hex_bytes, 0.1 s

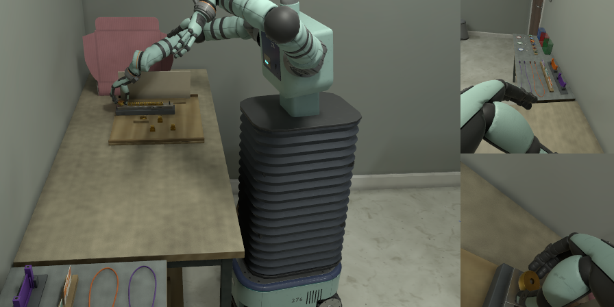R -427 800 1987, 0 100 0, -97 0 23, 27, tips 13 19 105, 18 59 105, 3 59 105. L -151 402 1440, -78 63 -4, -24 -24 94, 81, tips 13 10 103, 18 -89 104, 3 -89 105. Base. Camera 860, 1 46 89, 100 -2 0

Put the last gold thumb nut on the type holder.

82C7B67A88028027DCA0E8027E580080981C80080081B800800800800800800800000800800800800800800800800800800800800
